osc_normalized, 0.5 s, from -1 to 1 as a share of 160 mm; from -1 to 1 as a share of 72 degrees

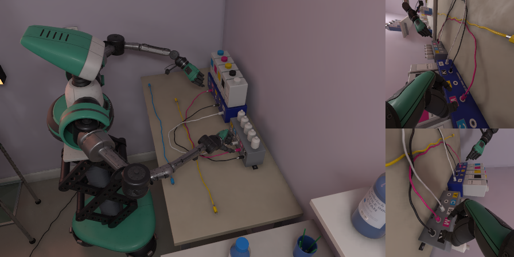R 628 -241 107, 72 -10 -69, 13 99 -1, 16, tips 15 25 125, 15 69 126, 6 43 72, -10 40 62, -22 40 56. L 626 276 106, 71 5 -70, -5 100 2, 16, tips 16 -26 124, 15 -69 126, 7 -44 71, -10 -41 64, -21 -38 58. Base. Camera 237 -1101 1138, 17 69 -70, 97 -24 -1

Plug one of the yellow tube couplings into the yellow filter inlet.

[-0.145, -0.323, 0.000, -0.003, -0.001, -0.248, 0.66, 0.000, 0.000, 0.000, 0.000, 0.000, 0.000, -0.003, 0.000, 0.007, 0.000, 0.000, 0.015, -0.001, 0.000, 0.009, -0.147, 0.015, 0.010, 0.007, -0.010, 0.281, 0.67, 0.000, 0.000, 0.000, 0.000, 0.000, 0.000, 0.000, 0.002, 0.019, 0.000, 0.002, 0.013, 0.000, -0.003, 0.007, 0.000, 0.000, 0.000]
